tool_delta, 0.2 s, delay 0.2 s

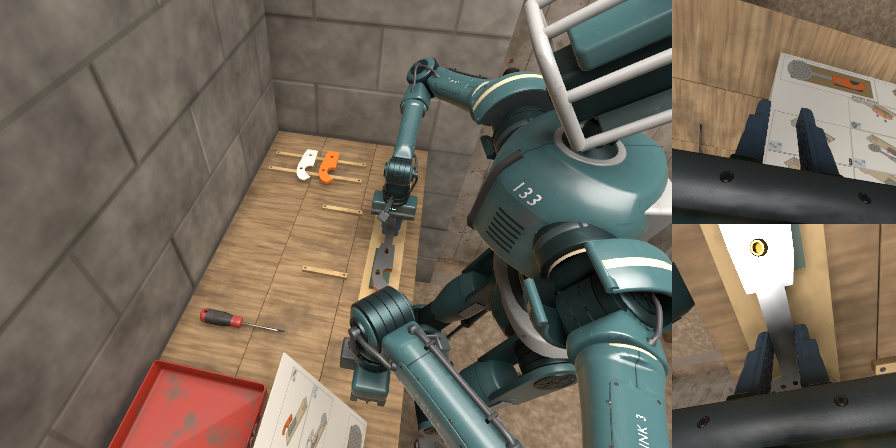R 158 836 720, 1 100 -1, -98 1 22, 22. L 56 638 231, -1 100 0, -18 0 -98, 26. Base. Camera 878, 1 75 66, 100 -1 0

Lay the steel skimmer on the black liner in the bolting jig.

R499500501500500500518 L500500500 B500500500
